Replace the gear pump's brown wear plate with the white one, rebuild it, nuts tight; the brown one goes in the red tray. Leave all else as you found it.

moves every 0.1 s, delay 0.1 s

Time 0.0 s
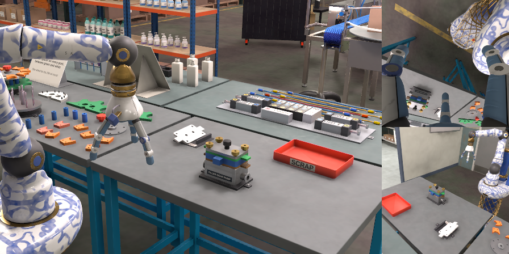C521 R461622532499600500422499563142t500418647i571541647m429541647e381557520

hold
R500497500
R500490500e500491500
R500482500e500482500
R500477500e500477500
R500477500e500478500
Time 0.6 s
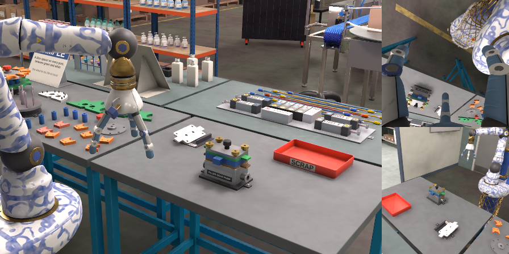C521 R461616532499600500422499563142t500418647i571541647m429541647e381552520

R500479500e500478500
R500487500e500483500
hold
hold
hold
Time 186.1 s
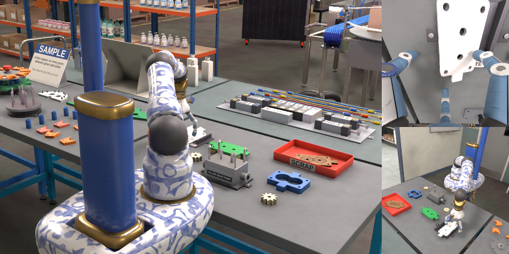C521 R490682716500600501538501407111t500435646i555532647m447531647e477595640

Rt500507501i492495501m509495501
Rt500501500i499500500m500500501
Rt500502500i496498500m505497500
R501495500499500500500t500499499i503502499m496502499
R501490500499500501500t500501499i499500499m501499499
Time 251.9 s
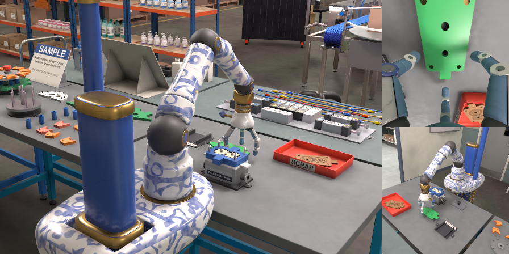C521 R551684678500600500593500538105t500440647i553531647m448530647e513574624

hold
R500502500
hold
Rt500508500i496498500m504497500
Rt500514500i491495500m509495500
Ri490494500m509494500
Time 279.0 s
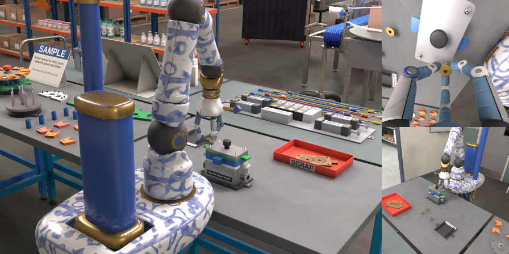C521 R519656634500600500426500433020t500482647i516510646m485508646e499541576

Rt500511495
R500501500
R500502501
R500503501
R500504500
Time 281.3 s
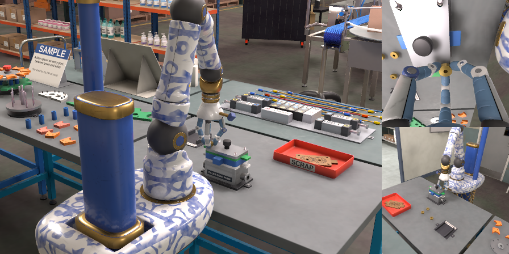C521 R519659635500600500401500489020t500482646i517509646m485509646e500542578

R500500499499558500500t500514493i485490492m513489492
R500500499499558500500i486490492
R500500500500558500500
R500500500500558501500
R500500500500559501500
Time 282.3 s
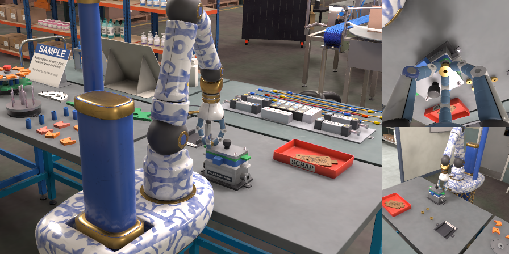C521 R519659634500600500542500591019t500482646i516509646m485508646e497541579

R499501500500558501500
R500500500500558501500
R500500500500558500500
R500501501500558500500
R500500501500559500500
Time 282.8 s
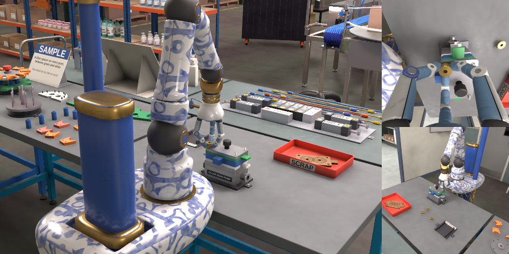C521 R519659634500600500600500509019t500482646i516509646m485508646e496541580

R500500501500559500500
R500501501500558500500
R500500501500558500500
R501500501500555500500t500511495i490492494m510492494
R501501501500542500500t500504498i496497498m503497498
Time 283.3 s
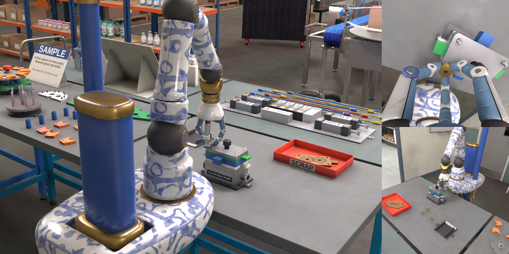C521 R519659634500600500557500418019t500482646i516509646m485508646e494541581

R501500501500523500500t500499500i501500500m499500500
R501499501500495500500t500499500i501501500m499501500
R501499500500470500500t500498500i502501500m499501500
R500498500500451500500t500498500i503501500m499501500
R500497500500442500500t500498500m499501500
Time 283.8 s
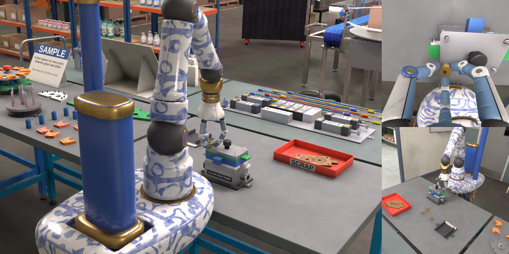C521 R519659635500600500557500418024t500480647i517511646m483510646e495541580

R500497500500439500500t500498500i501500500
R500498500500438500500t500499500
R500498500500438500500m499501500
R500497500501439500500i501500500
R500497500501439500500t500499500
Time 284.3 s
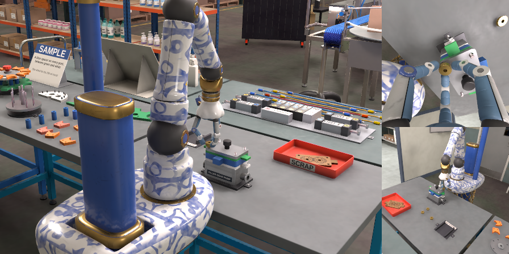C521 R519658635500600500599500514028t500478647i519511646m481511646e495541579

R500497500500438500500
R500498500500438500500m499500500
R500499500500438500500
R500500500500438500500
R500500500500438500500
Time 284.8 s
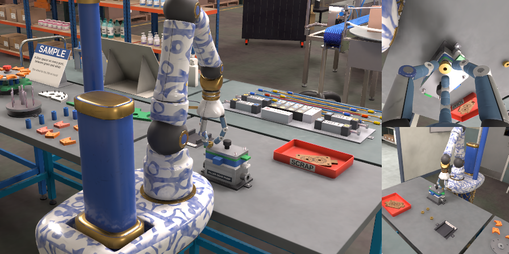C521 R519657634500600500531500595030t500477647i520511646m480511647e496541578

R500500500500438500500
R500501500500439499500
R500502500500439499500
R500502500500438500500
R500501500500438500500
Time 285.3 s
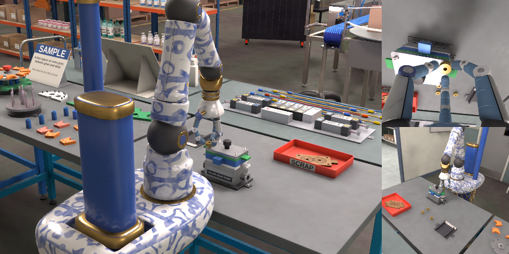C521 R519657635500600500428500569030t500477647i520511646m480511647e497541578

R500501500501438500500
R500502500501438500500
R500502500500441500500t500503500i498500500m503499500
R500502500500456500500t500505500i496498500m504498500
R500501500500473500500t500505500m504498500
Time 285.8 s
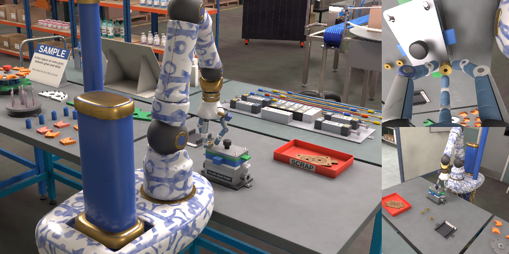C521 R519658635500600500405500469028t500478647i519511646m481511647e499541578

R500501499500487500500t500505500i497498500m504498500
Rt500502499m502499499
R500500500t500505497i494496497m506497497
Rt500508496i490494495m511494495
R500500500500504500500t500509496i489493494m511494494
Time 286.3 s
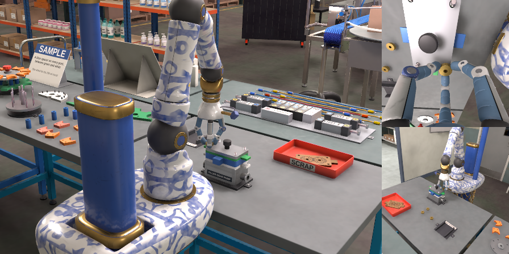C521 R519659634500600500412500453022t500481646i517510646m484509646e499542578

R500500500500524500500
R500499500500546500500
R500499499500558500500t500509496i489494494m510493494
R501500499500560500500t500510495i487494493m511492493
R500500500499561500500t500511495i485493493m513491493
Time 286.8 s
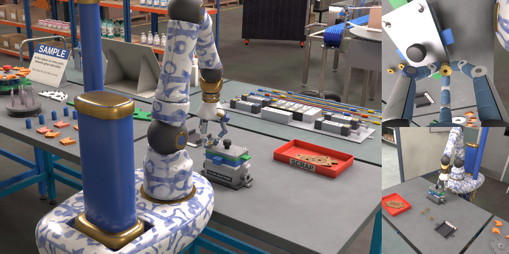C521 R519659634500600500402500517020t500482646i517509646m485509646e498541578

R500499500499560500500t500512495i485492492m514490492
R500499500500560500500
R500499500500560500500
R500499500500560501500
R500500500500560501500
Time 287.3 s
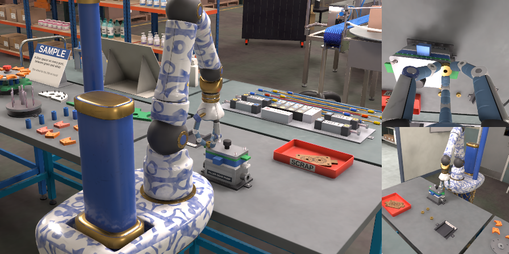C521 R519659634500600500470500595020t500482646i516509646m485509646e497541579

R500500500500560500500
R500499500500561500500
R500499500500560500500
R500500500500560500500
R500500500500560500500
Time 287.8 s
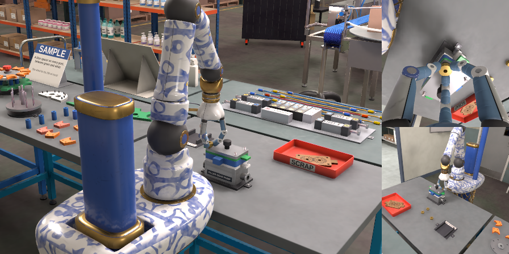C521 R519659634500600500571500571020t500482646i516509646m485509646e496541580

R500499500500560500500
R500499500500560500500t500512494i485493492m513490492
R501500500500561500500
R501500500500561500500
R500499500500560500500
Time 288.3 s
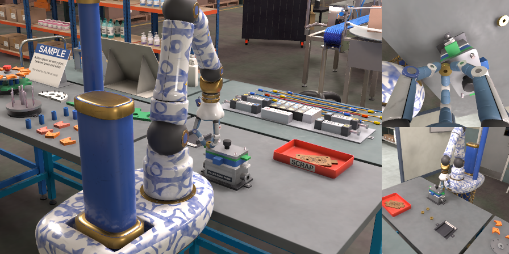C521 R519659634500600500595500470020t500482646i516509646m485509646e495541580

R501499500500560500500
R501499500500557500500t500509496i489494495m510492495
R500499500500543500500t500503499i496498499m504497499
R500499500500524500500t500499500i501500500m500501500
R501499500500495499500t500499500i501501500m499501500
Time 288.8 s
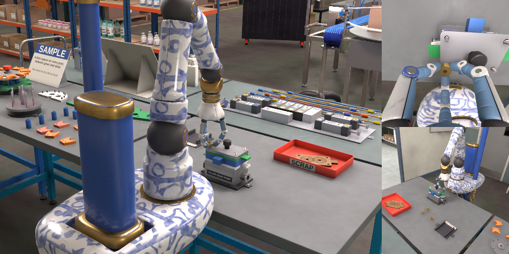C521 R519659634499600500533500406021t500482646i516510646m484509646e494541581

R501498500500470499500t500498499i502501499m499501499
R500498500500452500500m499501499
R500498500500442500500t500499500
R500498500500439500500t500499500i500500501
R500497500500438500500i500500501
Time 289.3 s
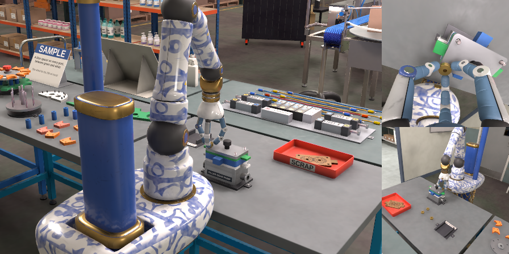C521 R519658635500600500586500449026t500479646i518510645m482510646e494541580

R500497500500438500500t500499500m499500500
R500498499500438500500i501501500
R500498500500439500500m498501500
R500498500500438500500m499501501
R500498500500438500500t500499501m499501501
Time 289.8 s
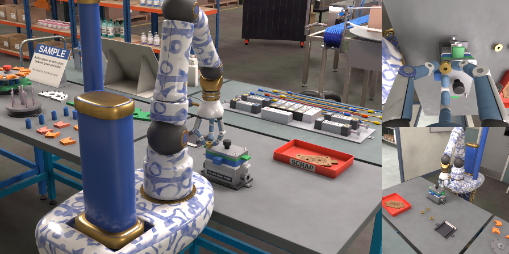C521 R519657634500600500583500555028t500478646i519511646m481511646e495541578

R500499500500439500500
R500500500500439500500t500499500
R500500500500438500500i501500501
R500501500500438500500
R500501500500438500500
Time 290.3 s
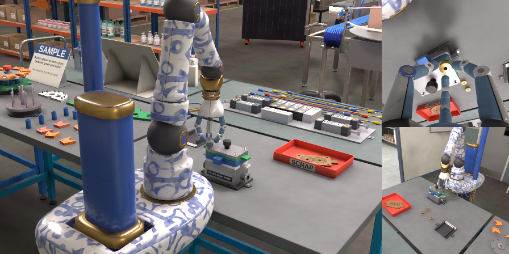C521 R519657634500600500486500599030t500477646i520512646m480512647e496541578

R500502500500439500500
R500502500500438500500
R500502500500438500500
R500502500501439500500
R500502500501439500500
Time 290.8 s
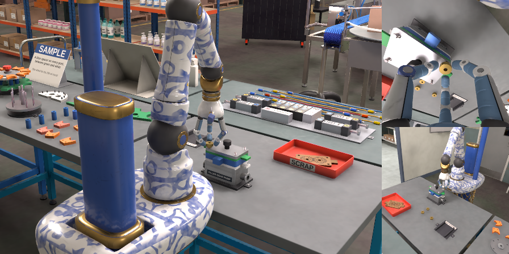C521 R519658634500600500405500531031t500477646i520511647m480512647e497541578

R500502500500441499500t500502501i497498500m503498500
R500502500500455499500t500504500i495497500m504497500
R500502500500473500500t500505500i495497500m505497500
R500501499500487500500t500506500i494497500m505497500
R500500500t500505500i499500499m501500500
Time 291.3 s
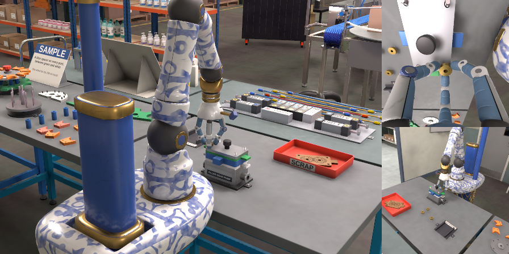C521 R519659634500600500411500455023t500481647i517510647m483509647e499542579

Rt500504498i492496496m507496496
Rt500509495i486492492m513493492
R500500500500504500500t500508495i487492493
R500499500500524500500m512494494
R500499500500547500500
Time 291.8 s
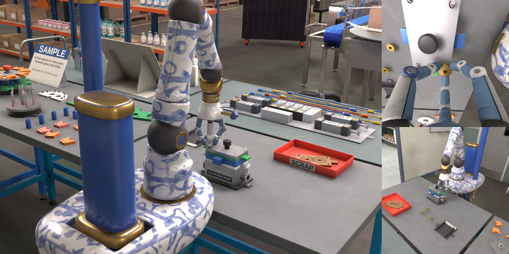C521 R519659634500600500409500458020t500482646i516508647m484509646e499542579

R500499500500558500500t500508496i486494493m512493494
R500499500500560500500t500510496i484494493m514491493
R500499500500560500500t500511495i483493491m515490492
R500499500500560500500i482493491m516490491
R501499500500560500500
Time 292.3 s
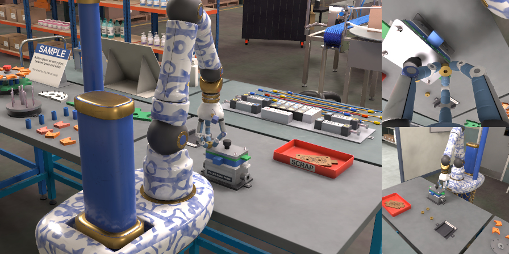C521 R519659634500600500418500557020t500482646i516508647m485509646e497541579

R501499500500561500500
R501499500500560500500
R501499500500560500500
R501499500500560500500
R501500500500560500500
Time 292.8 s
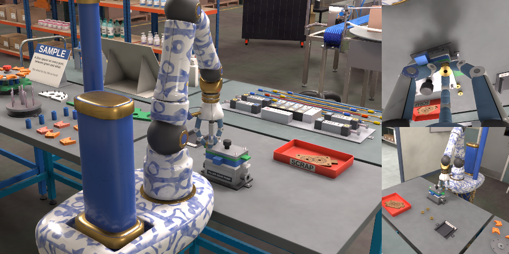C521 R519659634500600500513500599019t500482646i516508647m485509646e496541580

R501500500500561500500
R501499500500560500500
R501499499500560500500
R501499499500560500500t500512494i481494490m515490491
R501499499500560500500
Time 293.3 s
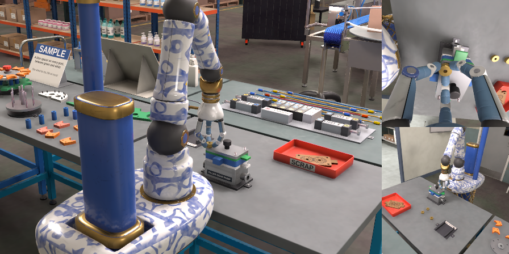C521 R519659634500600500594500534019t500482646i516507647m485509646e495541580

R501499500500560500500
R501499499500560500500
R501499499500560500500
R500499499500560500500i482495491
R500499499500558500500t500509496i487496494m512493494
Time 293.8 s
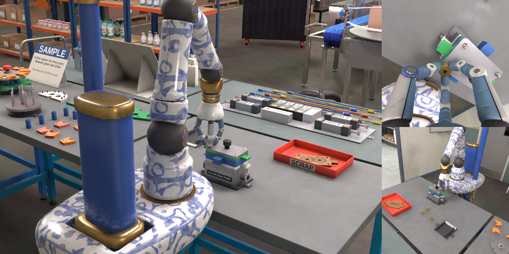C521 R519659635500600500574500433019t500482646i515508646m484508646e494541581

R500499499500543500500t500503499i495499498m504498498
R500499499500524499500t500499500i501500500m500501500
R500499500500495499500t500499500m499501500
R500498500500469500500t500498500i502501500m499501500
R500497500500452500500t500498500i502501500m498501500
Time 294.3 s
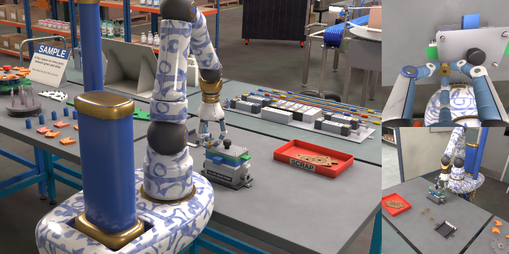C521 R519659634500600500542500409023t500480647i517508647m482509647e493541581

R501497500500443500500t500498499i502502499
R500498500500439500500m499501499
R500498500500438500500i502502500m499501500
R500498499500438500500t500500501
R500498500500438500500t500500501m499501500
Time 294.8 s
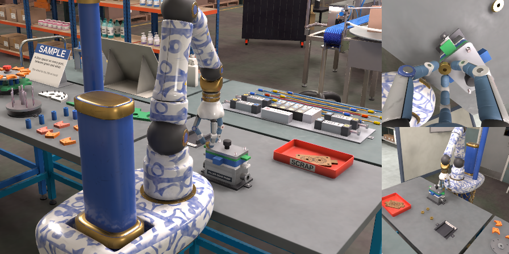C521 R519658634500600500600500491028t500477646i519510646m481510646e494541579

R500498500500438500500
R500497500500438500500
R500498500500438500500
R500499500500439500500i500501500
R500500500500439500500
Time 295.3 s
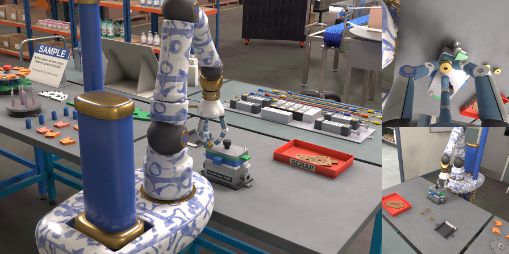C521 R519657634500600500551500586030t500477647i520511646m480511646e495541578

R500500500500438500500
R500501500500438500500
R500502500500438500500
R500502500500438500500
R500502500501438500500
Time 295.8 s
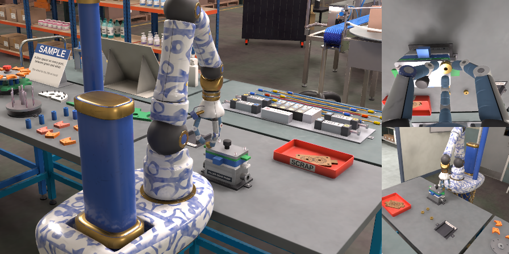C521 R519657634500600500445500583030t500477647i520512646m480511646e496541578

R500502500501438500500
R500502500500439499500
R500502500500439499500
R500502500500441500500t500503500i498499500m502499500
R500501500500455500500t500505500i496498500m504498500
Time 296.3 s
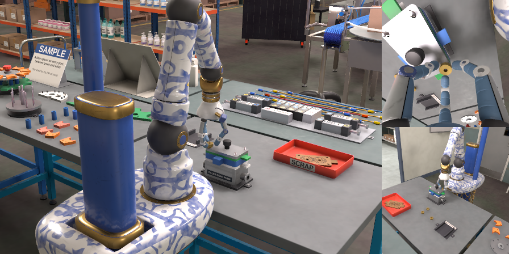C521 R519659634500600500401500488030t500477647i520512646m480511646e498541579

R500501500500472500500t500505500
R500501500500487500500t500505500i496497500m504498500
Rt500500499i496497500m502499500
Rt500504498i497498498m504498498
Rt500509496i491494495m510495495
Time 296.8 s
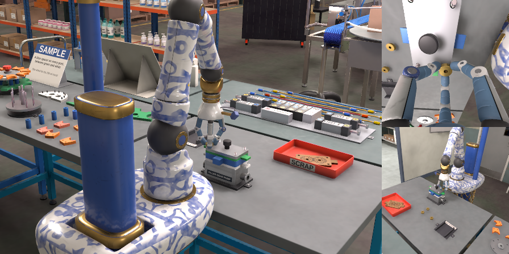C521 R519659634500600500412500453022t500481647i516509647m483509647e499542579

Rt500513494i487492492m515492492
Rt500510496i489494495m511494495
R500499499500513500500t500514494i484491491m516491491
R500499499500535500500t500516492i481489489m519489489
R500500500500551500500m520488488
R499500500500557500500t500517491i479490487m521487486
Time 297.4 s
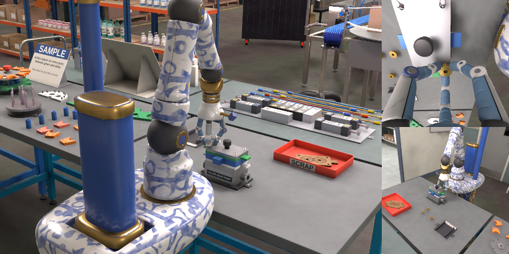C521 R519659634500600500401500484019t500483646i516508646m485510646e498542579

R500499500500558500500t500519490i476489485m523485485
R500499500500559500500t500521488i473489482m525483482
R500499500500558500500t500522487i472488481m526482481
R500499500500558500500m525482481
R500499500500559500500
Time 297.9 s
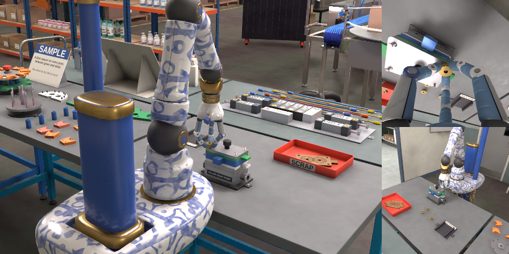C521 R519659634500600500437500578018t500484646i516507646m485510646e497541579

R500499501500559500500
R501499501500558501500t500521488i471489481m525481481
R501499501500558501500
R501499500500558500500
R501499500500558500500
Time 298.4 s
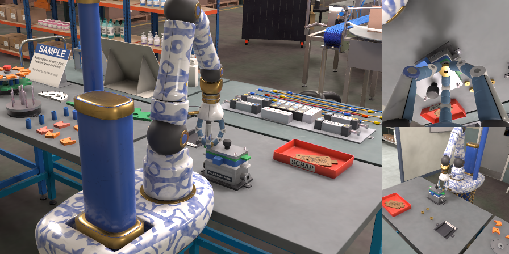C521 R518659634500600500537500593018t500484646i516507646m485510646e496541580

R501499500500556500500i470490481
R502499500500553500500
R501499500500550500500i469494481m522478481
R501499500500549500500
R502499500500548500500i467497481m520475481
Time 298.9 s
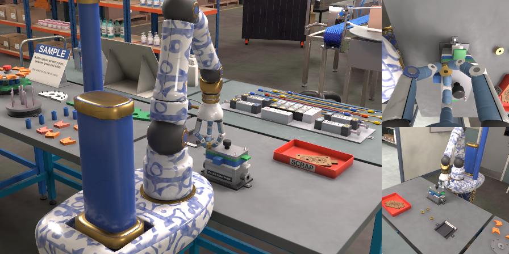C521 R518659634500600500597500523018t500484646i517503645m488512645e495541581

R502499500500548500500
R502499499500542500500i467500481m519472480
R501500500500500500500t501521488i467502482m518471481
Rt501521488i466504482m517470481
hold
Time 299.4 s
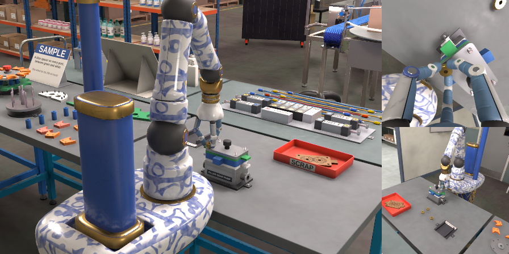C521 R518659635499600500598501479018t500484646i516503645m487513645e494542581

Rt501522488i467503482m519471480
hold
R500500500500500500500t501521488i467504482m519469479
hold
hold
Rt501521488i468505483m519468479
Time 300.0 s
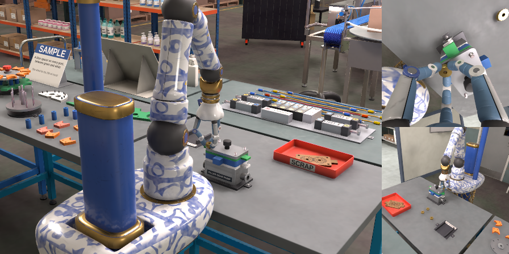C521 R518659635500600500598500482018t500484646i515504645m486512646e494542581

Rt501521488
Rt501512494i481500491m514481489
Rt500501500i498500500m501498500
Rt500499500i501500500m499500500
Rt500499500i501502500m498500500
Rt500498500i501502500m498500500
Rt500498500i501503500m498500500
Rt500494500i503506500m495501500
Ri504507501m494500500
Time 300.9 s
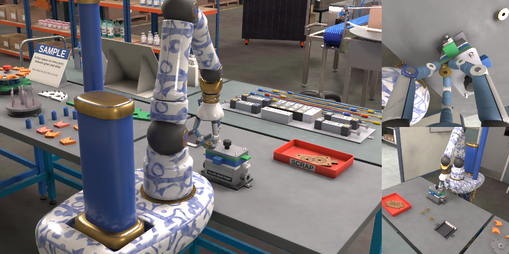C521 R518660635500600500598500481025t500480646i519505646m483514646e494542581

Ri503506501m496499500
hold
R500496499
R500489499m500499500
R501485499
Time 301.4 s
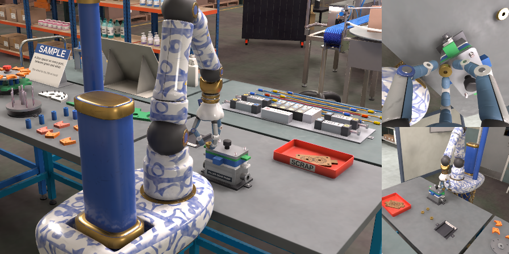C521 R518658635500600500598500481034t500475646i522512646m479513646e494541580

R501485500
R502487506500498500500
R504488516500496500500
R507491529500493500500
R511496542500490500500i500501500
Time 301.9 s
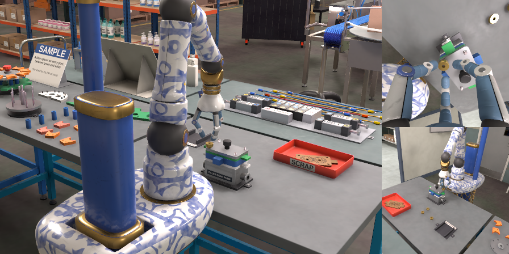C521 R520651639500600500599500485034t500475646i522512646m479513646e494541581

R513501551500487500500
R514505554500486500500
R514508554501485500500
R514510554501483500500
R514513553501479500500
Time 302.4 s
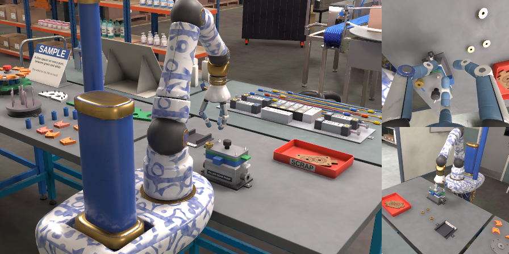C521 R527653665499600499600501510034t500475646i522513646m479513646e502552603

R513517552501475500500
R512521547502472500500
R510525541502470500500
R509525531502472500500
R506520520502479500500
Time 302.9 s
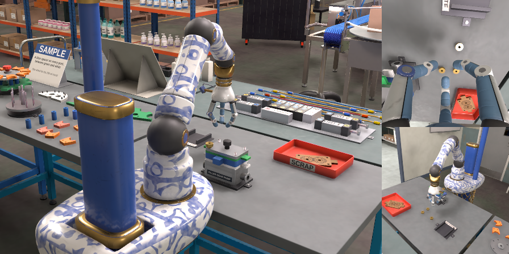C521 R533663690499600499584501554034t500475646i522513646m479513646e511569621

R503516512501482499500
R502519510501478499500
R503525511501470500500
R503531509501461500500
R501530506501460500500
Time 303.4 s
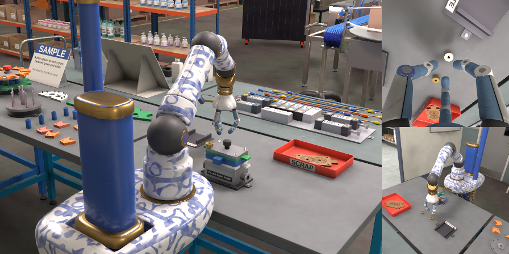C521 R535674697499600500551501586034t500475646i522513646m479513646e516579627

R500522503501469500500
R500512501501481500500
R500505500
R500501500500498500500
hold
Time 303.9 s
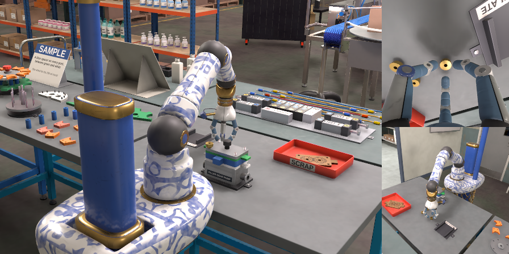C521 R535683698500600500514500599034t500475646i522513646m479513646e519583628

hold
R500504500
R500509500
R500512500
R500512499
